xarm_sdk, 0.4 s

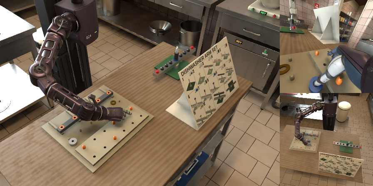R 515 -307 32, -4 54 -84, 87 44 24, 59, tips 12 -10 103, 12 87 105, 5 37 62, -8 34 55, -18 32 50. Base. Camera 987 -953 913, -36 64 -68, 86 51 1
arm.set_servo_cartesian([514.9, -306.7, 32.4, 163.9, -29.2, 124.9])
arm.set_gripper_position(623)
arm.move_thumb(12.5, -10.0, 103.4)
arm.move_index(12.4, 86.7, 104.6)
arm.move_middle(5.3, 36.7, 62.3)
arm.move_ring(-8.2, 33.8, 55.3)
arm.move_little(-17.8, 32.4, 50.0)
base.move(0.0, 0.0, 0.0)

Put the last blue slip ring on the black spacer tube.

arm.set_servo_cartesian([497.5, -301.8, 31.7, 163.9, -29.1, 124.9])
arm.move_thumb(12.4, -10.1, 103.7)
arm.move_index(12.4, 88.1, 104.5)
arm.move_middle(5.3, 36.8, 62.3)
arm.move_ring(-8.3, 34.5, 54.5)
arm.move_little(-17.6, 32.4, 50.2)
base.move(0.0, 0.1, 0.0)
